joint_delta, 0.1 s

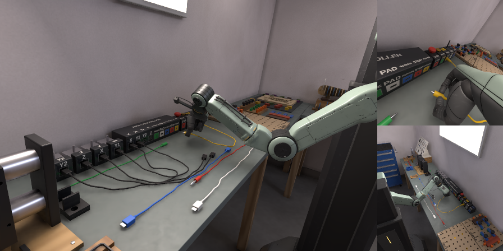R joints 70 40 81 -38 -104 78, 194 -673 35, 8 -19 -98, -93 -36 0, 1, tips 22 41 128, 24 68 130, 8 54 76, -13 52 67. Torso joints 468. Base. Camera 1017 -126 425, -78 -53 -33, -58 81 9

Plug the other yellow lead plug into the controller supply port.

R521548406482486593499t501507497i501493497m500500500r500500500
